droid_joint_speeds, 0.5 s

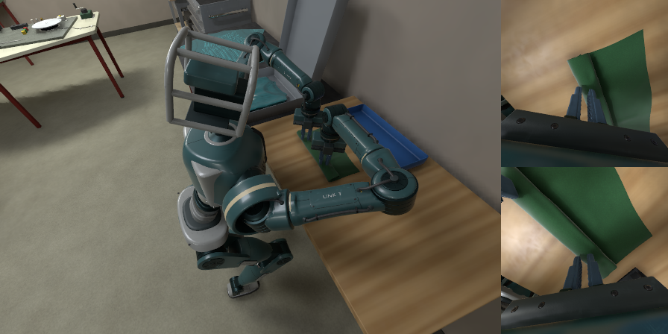R joints 110 26 -97 111 108 -87 28, 376 -57 40, -1 -2 -100, 82 -57 0, 12. L joints 123 29 -113 113 -64 75 -52, 382 89 40, -2 0 -100, 81 -59 -2, 12. Torso joints 245. Base. Camera -44 -518 710, 18 62 -76, 93 -36 -7

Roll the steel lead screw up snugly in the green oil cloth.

[-0.01, -0.01, -0.02, -0.01, -0.01, 0.02, 0.19, 0.89, -0.05, 0.00, 0.02, -0.01, -0.04, 0.01, -0.20, 0.89, 0.000, 0.000, 0.000, 0.000]
